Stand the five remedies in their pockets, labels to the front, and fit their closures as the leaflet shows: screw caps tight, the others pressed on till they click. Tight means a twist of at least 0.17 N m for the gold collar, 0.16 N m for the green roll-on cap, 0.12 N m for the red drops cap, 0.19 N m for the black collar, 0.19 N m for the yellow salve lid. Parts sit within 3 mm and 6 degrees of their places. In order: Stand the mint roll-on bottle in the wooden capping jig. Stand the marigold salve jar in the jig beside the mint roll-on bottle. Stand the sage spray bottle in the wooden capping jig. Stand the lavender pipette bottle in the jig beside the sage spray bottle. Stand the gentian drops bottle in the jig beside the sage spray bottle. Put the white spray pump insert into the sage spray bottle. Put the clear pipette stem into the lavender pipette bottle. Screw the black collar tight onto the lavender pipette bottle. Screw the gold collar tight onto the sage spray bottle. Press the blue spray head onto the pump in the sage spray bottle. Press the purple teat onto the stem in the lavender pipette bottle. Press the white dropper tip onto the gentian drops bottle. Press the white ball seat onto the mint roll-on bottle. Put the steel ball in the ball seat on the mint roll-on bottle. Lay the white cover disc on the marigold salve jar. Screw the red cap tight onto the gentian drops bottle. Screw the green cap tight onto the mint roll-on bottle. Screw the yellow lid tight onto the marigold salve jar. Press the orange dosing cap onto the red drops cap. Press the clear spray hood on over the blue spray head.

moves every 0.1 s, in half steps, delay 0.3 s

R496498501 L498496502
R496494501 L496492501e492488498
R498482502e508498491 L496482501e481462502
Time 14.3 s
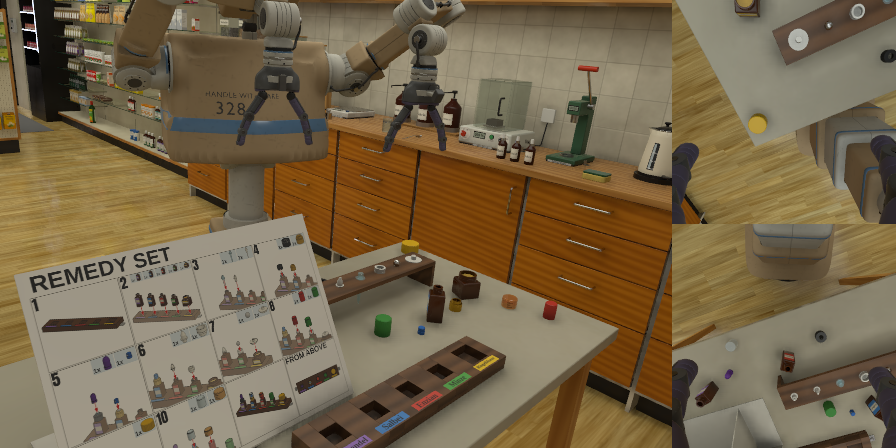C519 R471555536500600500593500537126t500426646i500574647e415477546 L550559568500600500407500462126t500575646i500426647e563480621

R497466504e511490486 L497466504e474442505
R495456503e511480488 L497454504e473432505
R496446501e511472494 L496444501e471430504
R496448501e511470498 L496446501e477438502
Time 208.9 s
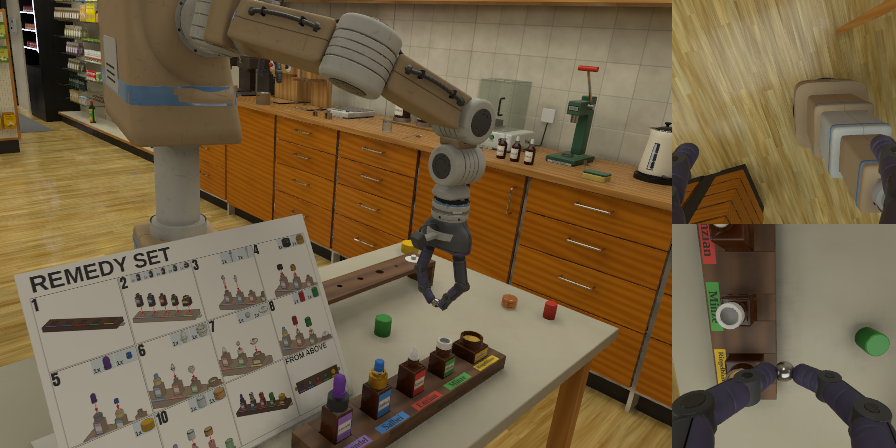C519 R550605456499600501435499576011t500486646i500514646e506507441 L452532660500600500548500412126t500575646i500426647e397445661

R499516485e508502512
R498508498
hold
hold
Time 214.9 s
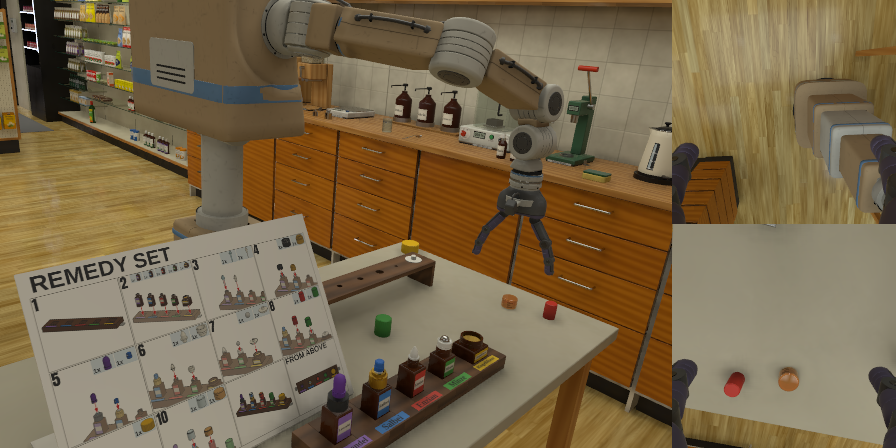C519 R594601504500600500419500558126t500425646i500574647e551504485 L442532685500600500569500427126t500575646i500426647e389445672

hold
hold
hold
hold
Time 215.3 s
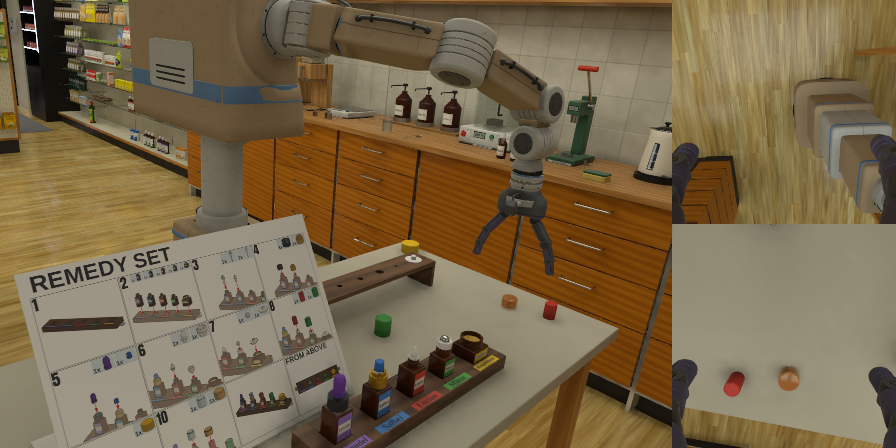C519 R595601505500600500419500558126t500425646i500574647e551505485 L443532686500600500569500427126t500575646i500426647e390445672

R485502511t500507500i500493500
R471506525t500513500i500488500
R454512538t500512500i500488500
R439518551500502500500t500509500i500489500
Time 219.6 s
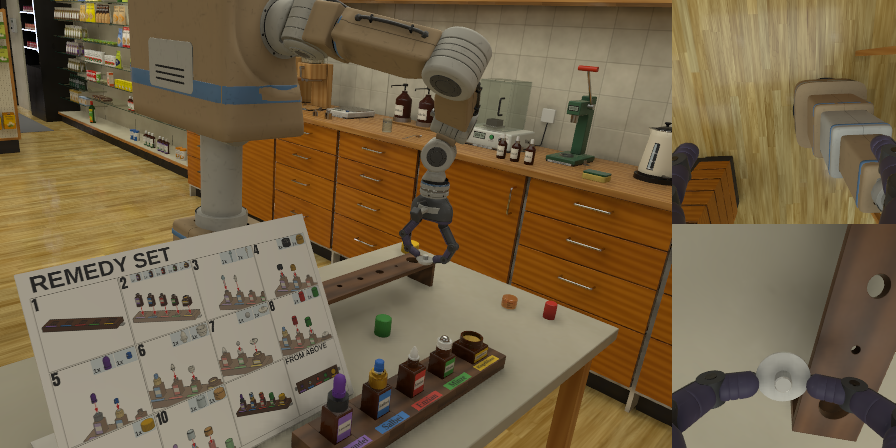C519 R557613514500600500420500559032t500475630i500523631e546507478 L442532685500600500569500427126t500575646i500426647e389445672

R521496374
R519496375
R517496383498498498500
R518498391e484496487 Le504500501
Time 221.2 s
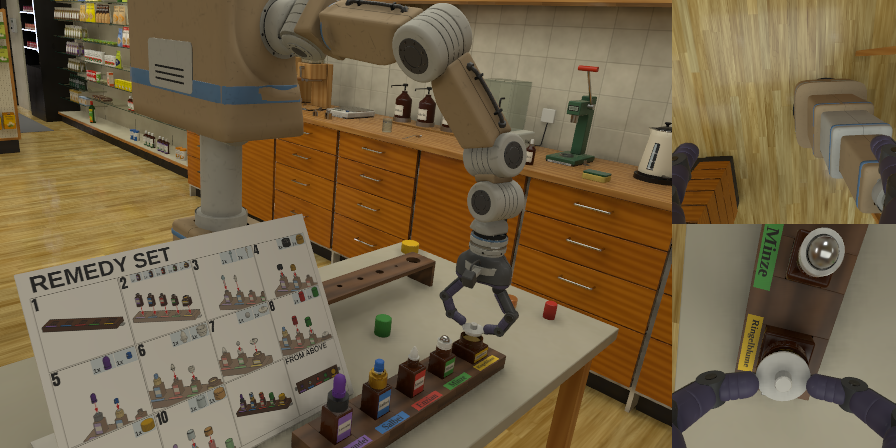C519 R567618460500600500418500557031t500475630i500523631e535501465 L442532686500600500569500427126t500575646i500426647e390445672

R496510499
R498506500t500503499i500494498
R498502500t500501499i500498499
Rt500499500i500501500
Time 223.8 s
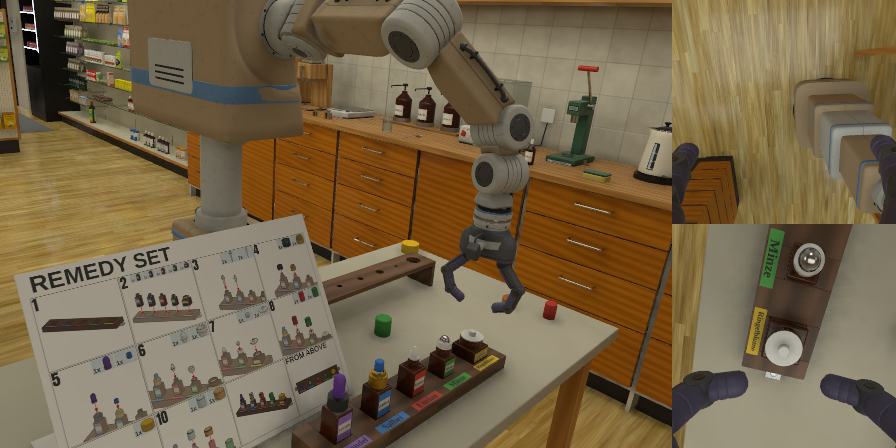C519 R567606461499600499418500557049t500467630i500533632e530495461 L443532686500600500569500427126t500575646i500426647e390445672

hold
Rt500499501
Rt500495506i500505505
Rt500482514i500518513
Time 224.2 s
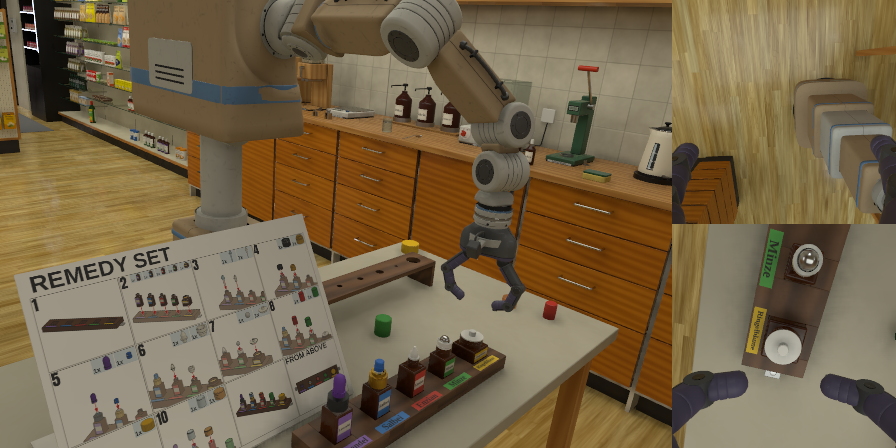C519 R567606461499600499418500557049t500467630i500533632e530496461 L443532686500600500569500427126t500575646i500426647e390445672

Rt500469515i500532515
Rt500469509i500534509
Rt500480502i500522502
Rt500488499
Rt500494499
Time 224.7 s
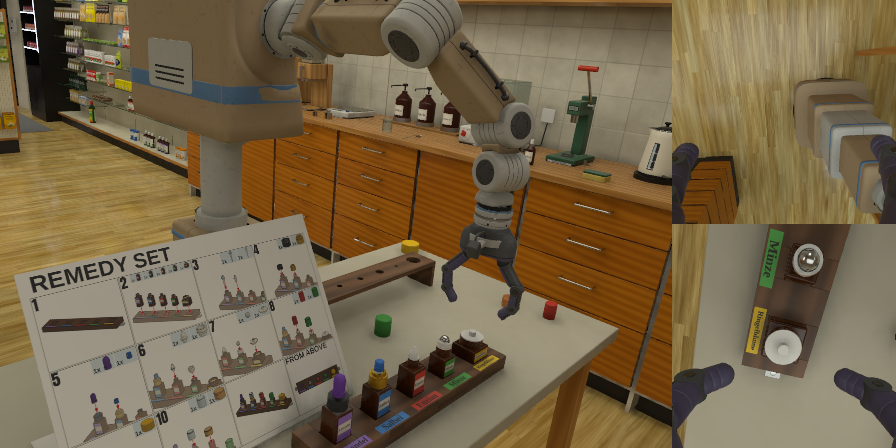C519 R567606461499600499418500557100t500442646i500558646e530496461 L443532686500600500569500427126t500575646i500426647e390445672

Ri500501500
B501500501
B506497510
B515491527
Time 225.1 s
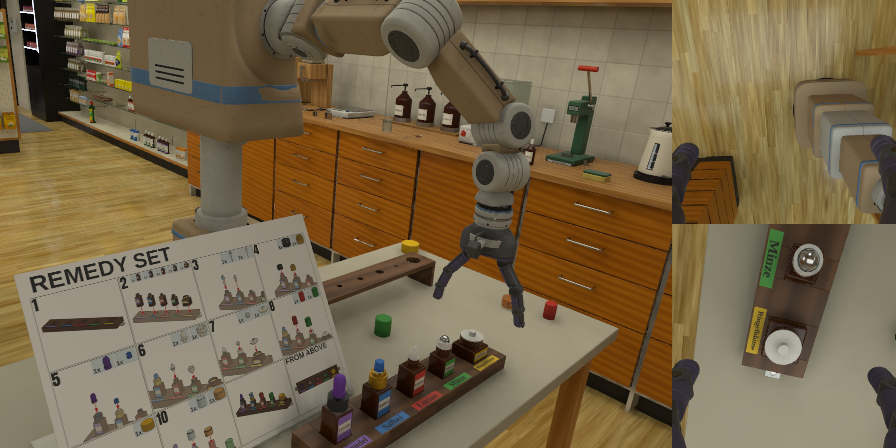C519 R567606461499600499418500557126t500425646i500573647e530496461 L443532686500600500569500427126t500575646i500426647e390445672

B524487544
B531484555
B534482558
B532483556
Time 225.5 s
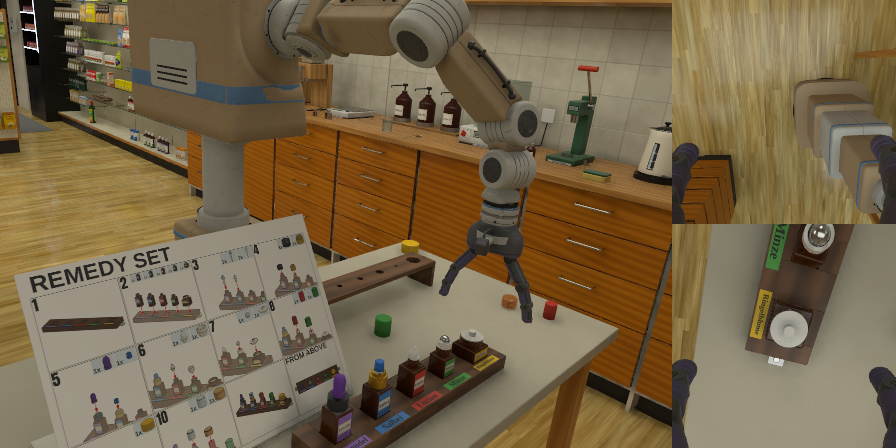C519 R581606473499600499414500551126t500425646i500574647e545496471 L439532687500600500574500433126t500575646i500426647e389445670

R494494499 B526486547
B517491530
hold
hold
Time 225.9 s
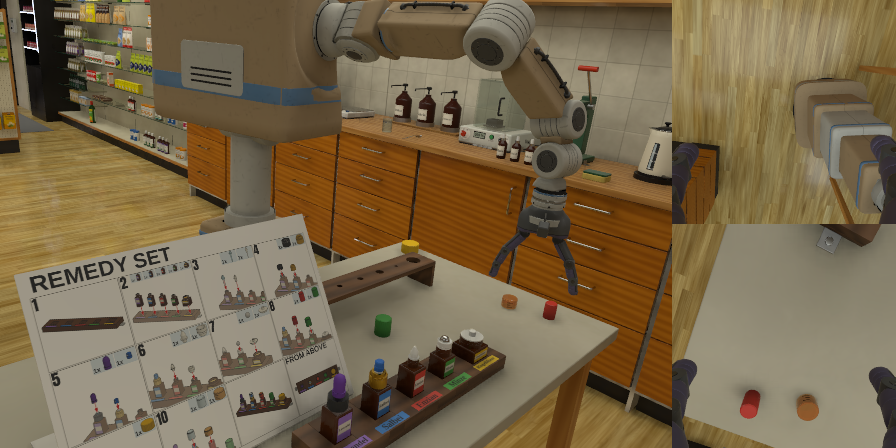C519 R610607503499600498407499536126t500425646i500574647e573495494 L436533692500600500584500446126t500575646i500426647e387445665

hold
hold
hold
hold
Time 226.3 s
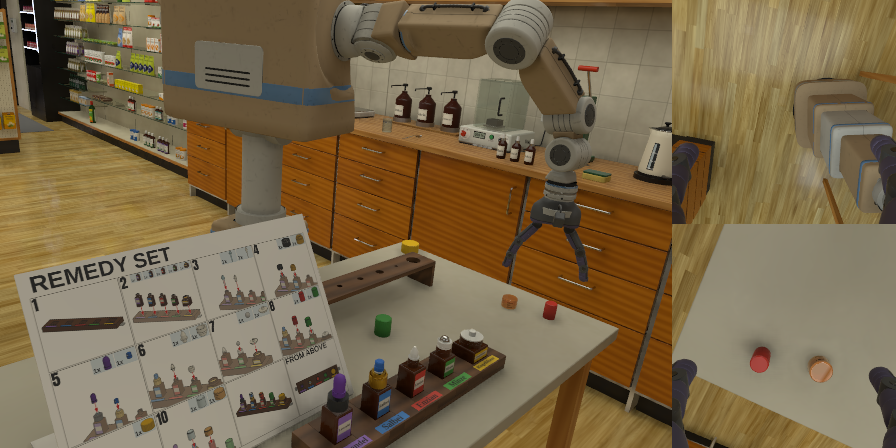C519 R612606506499600498406500534126t500425646i500574647e576495497 L433532691500600500585500448126t500575646i500426647e386445665

hold
hold
hold
hold
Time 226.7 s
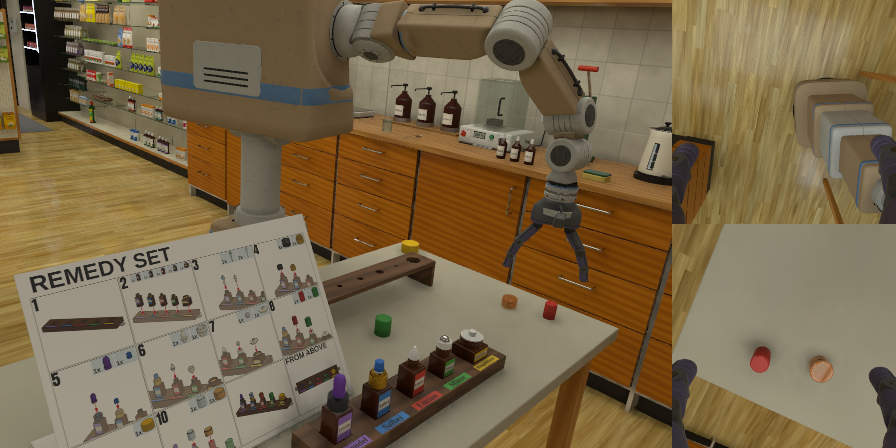C519 R613606507499600498406500534126t500425646i500574647e576496497 L435532692500600500585500448126t500575646i500426647e387445665

R502508502t500508500i500491500
R504522503500498500500t500512500i500488500
R507536504t500512500i500489500
R515540507500498498500t500509500i500489500
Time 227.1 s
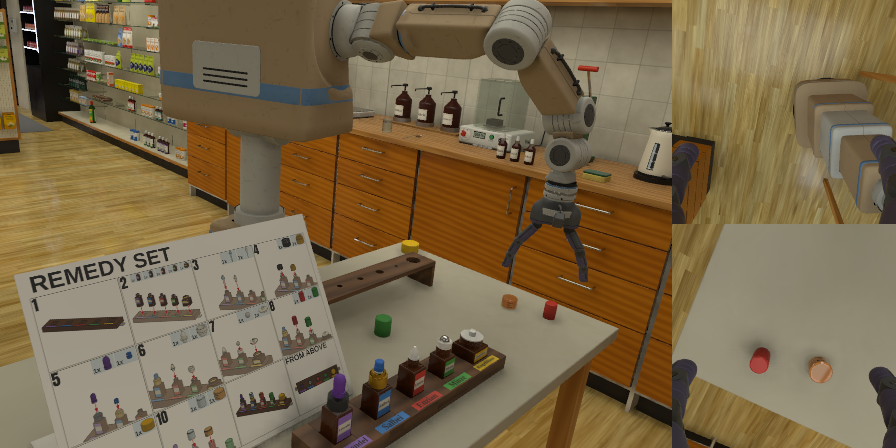C519 R613606506499600498406500534126t500425646i500574647e577496498 L434532692500600500585500448126t500575646i500426647e387445665

R526532513503496496500t500507500i500489500
R535522517t500505500i500489500
R531522517500498498500t500505500i500489500
R522526513500498498500t500506500i500489500
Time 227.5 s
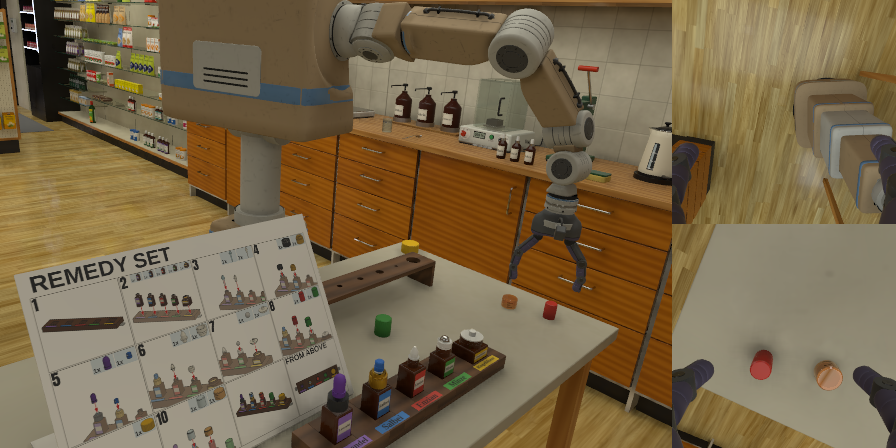C519 R616615508499600499405499533101t500440646i500558647e581501504 L435532692500600500585500448126t500575646i500426647e387445665

R511524506500498498500t500508500i500489500
R504518503t500508500i500489500
Rt500508500i500488500
Rt500508500i500488500
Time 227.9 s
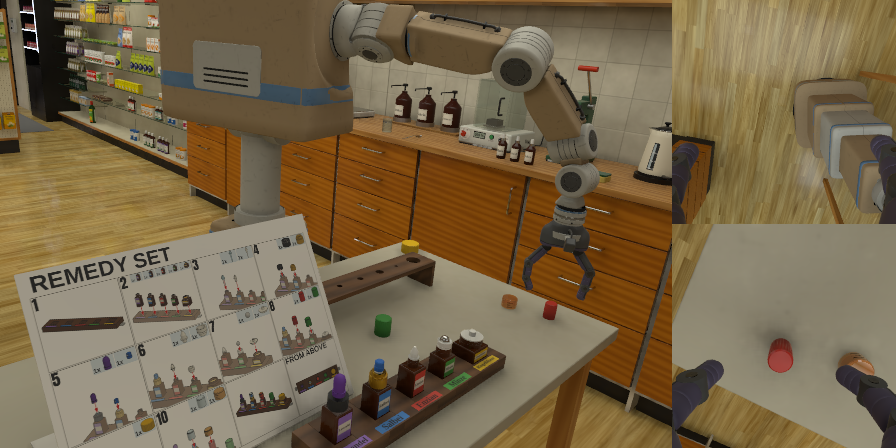C519 R622621511500600500405500531080t500448646i500545647e585508511 L435532692500600500585500447126t500575646i500426647e387445665

R496496499t500508500i500495500
Rt500510500i500495500
Rt500512500
Rt500502499i500494499
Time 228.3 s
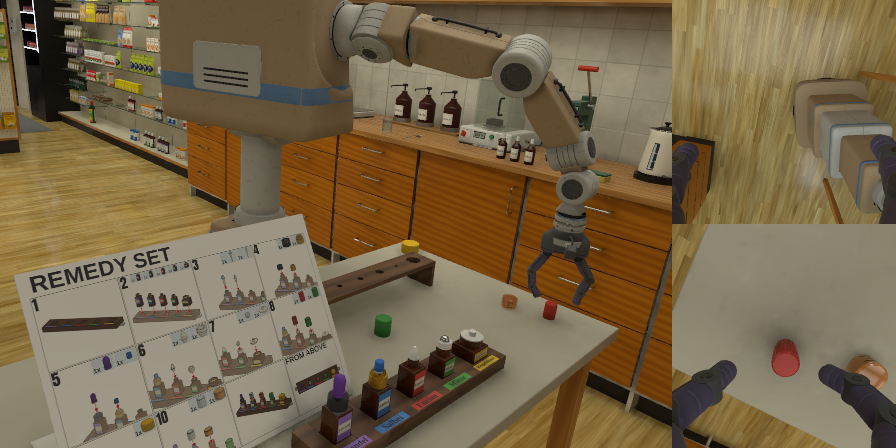C519 R623623511500600500405500531056t500458646i500531647e585509512 L434532692500600500585500448126t500575646i500426647e387445665

Rt500504499i500490498
R498498500t500505500i500497500
R498510500t500505500
R496522501t500504500
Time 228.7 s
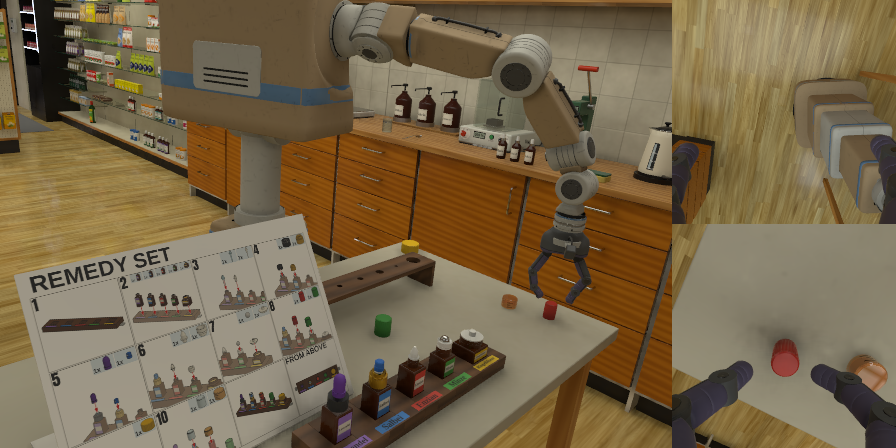C519 R623623511500600500405500531043t500467646i500526647e585509512 L434532692500600500585500448126t500575646i500426647e387445665

R496526501i500498500
R498524500t500505499i500490498
R498516500t500505500i500495500
R496508499i500496500
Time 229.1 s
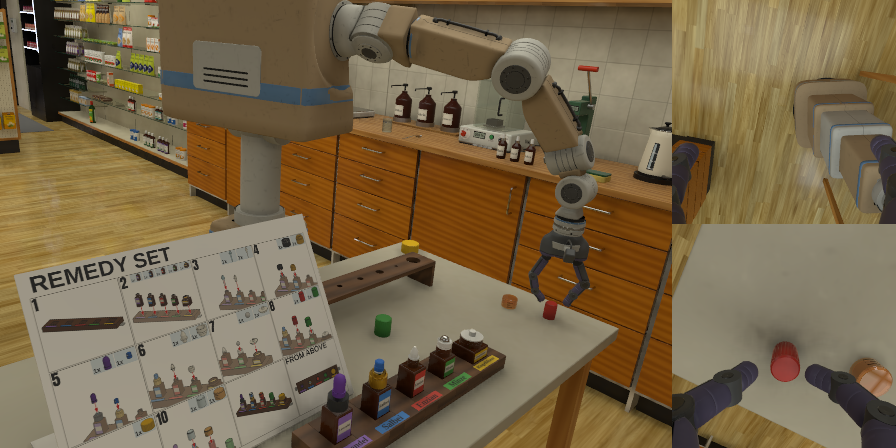C519 R623626512500600500405500531035t500473646i500524647e586512515 L434532692500600500585500448126t500575646i500426647e387445665

Rt500503501i500497501
R498498500t500504500i500496500
Rt500501500i500499500
Rt500506498i500491496
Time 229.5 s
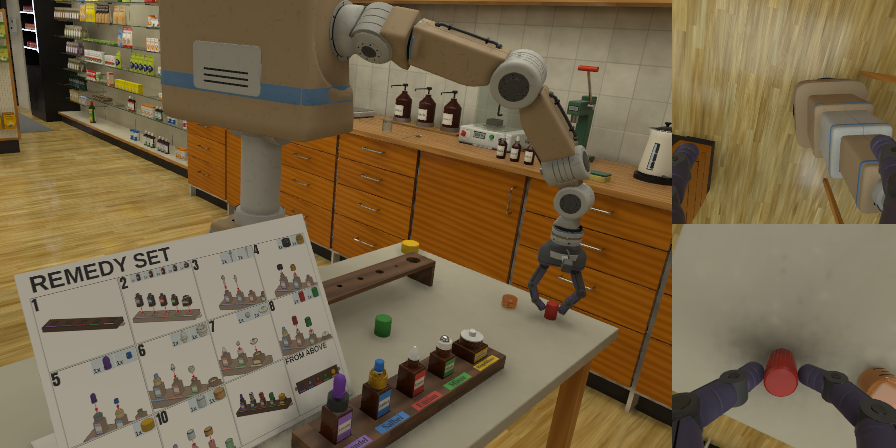C519 R623630512500600500405500531023t500478646i500517647e586515516 L434532692500600500585500448126t500575646i500426647e387445665

Rt500512495i500482492
R496492499t500516493i500476489
R496480499500498500500t500515494i500478490
R496464497500492500500i500477490
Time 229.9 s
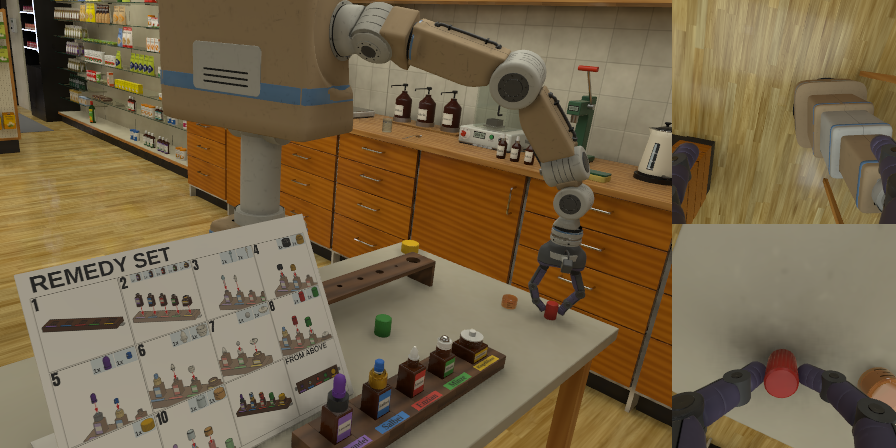C519 R623630512500600500405500531019t500480645i500516646e586515517 L435532692500600500585500448126t500575646i500426647e387445665

R494444491500476500500
R487424483500458500500
R476410469500444500500
R467408452500438502500
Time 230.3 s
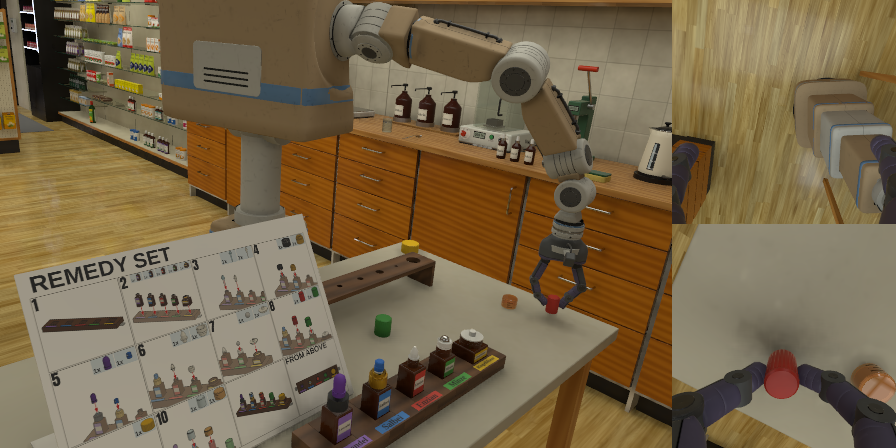C519 R623623511501600500403501522019t500480645i500516646e585509512 L435532692500600500585500448126t500575646i500426647e387445665

R459422441500436502500
R458440436500436502500e453456448
R461460441502436502500
R466476448502438502500
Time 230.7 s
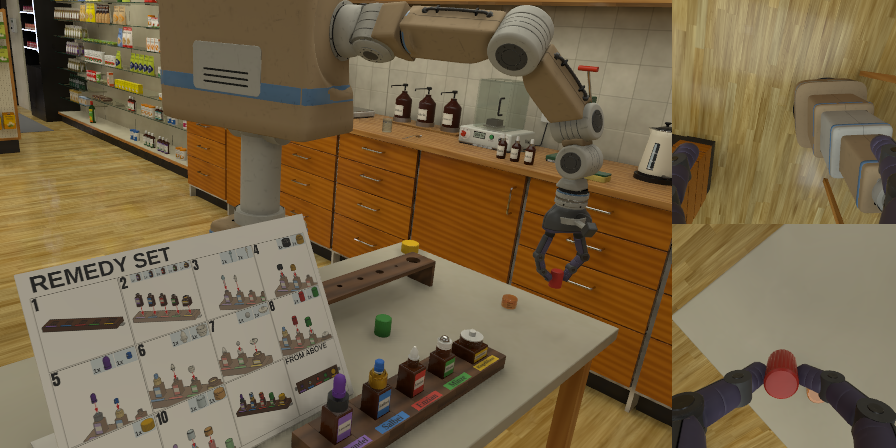C519 R615603500501600500404501471019t500480645i500516646e576495497 L434532692500600500585500448126t500575646i500426647e387445665

R475486462500448500500
R482494476500462500500
R489496485500480502500
hold
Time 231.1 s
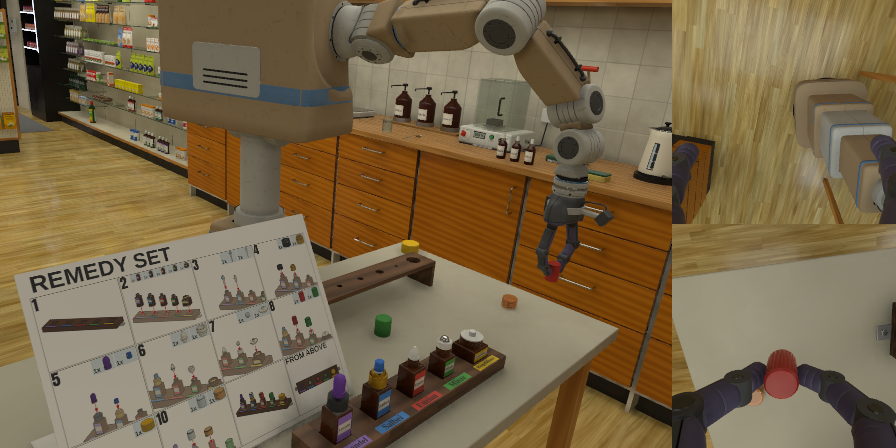C519 R610599491500600500422500437019t500480645i500515646e570488491 L434532692500600500585500448126t500575646i500426647e387445665

hold
hold
R498496500500500498500 B500500497
B500502487
B500504472
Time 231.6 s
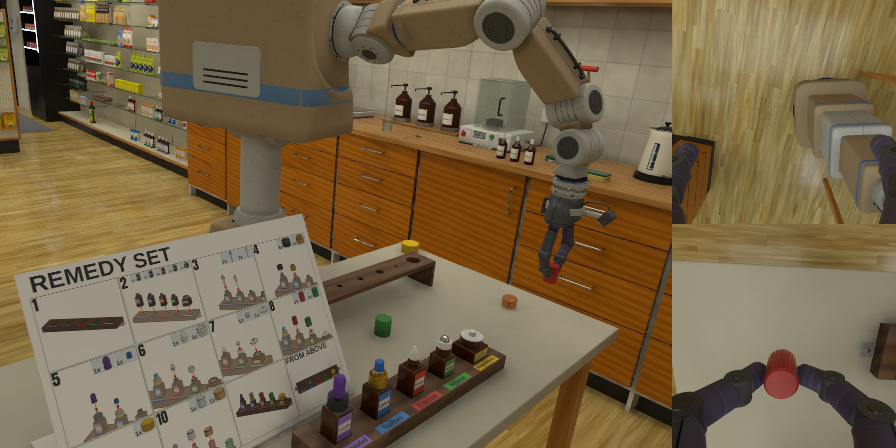C519 R609599489499600500428500431019t500480645i500515646e570488491 L434532692500600500585500448126t500575646i500426647e387445665

B499506459
B499507446
B499508438
B499509431
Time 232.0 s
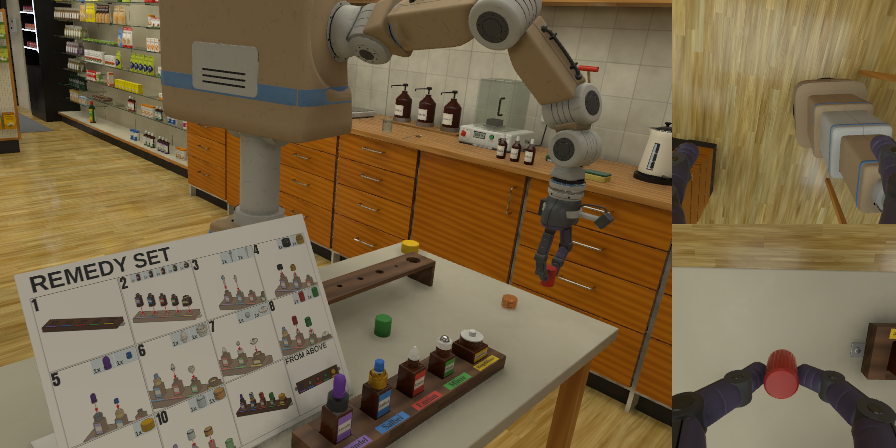C519 R600599478500600500423500437019t500480645i500515646e561488483 L442532694500600500581500441126t500575646i500426647e393445671

B499510426
B499510429
B499510430
B499508437
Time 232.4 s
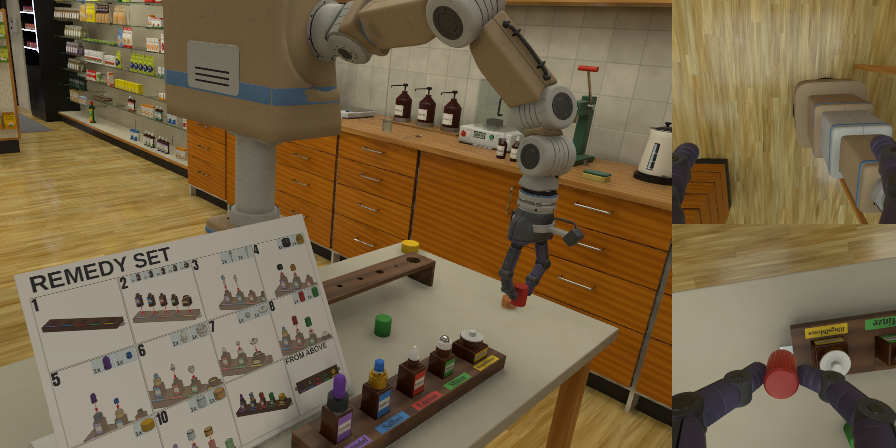C519 R578599456500600500413500451019t500480645i500516646e537488466 L460532696500600500569500428126t500575646i500426647e410445684

R498498502 B499507448
B499506460
B500503474
B500501488
